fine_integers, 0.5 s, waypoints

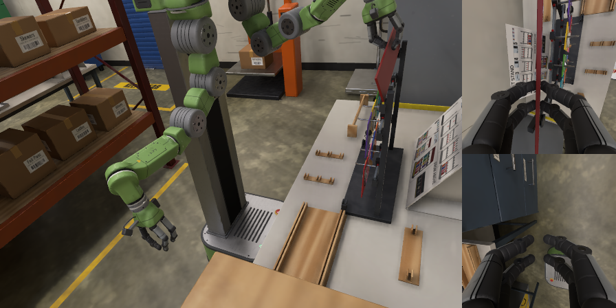R 117 -638 105, 26 0 -96, -96 0 -26, 14, tips 18 -15 147, 18 15 147, -18 15 146, -18 -15 146. L 641 33 481, 38 -2 -93, -93 0 -38, 0, tips 19 7 146, 18 -9 146, -18 -9 146, -18 7 145. Base. Camera 731 -1076 863, -47 68 -56, 87 46 -17
11708,-63831,10540,-20829,20781,-2798,1387,1848,-1495,14671,1842,1492,14656,-1842,1508,14606,-1842,-1495,14638,64071,3335,48123,-20099,20255,-4107,0,1857,700,14603,1842,-875,14622,-1842,-861,14596,-1843,701,14505,0,0,0

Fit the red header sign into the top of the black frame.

11718,-63844,10534,-20835,20783,-2811,1412,1849,-1472,14618,1842,1546,14656,-1842,1450,14608,-1842,-1510,14675,64113,3353,47160,-20602,20732,-3325,33,1857,-1214,13584,1842,2016,12922,-1842,1939,12995,-1842,-1905,13001,-7,-8,-3
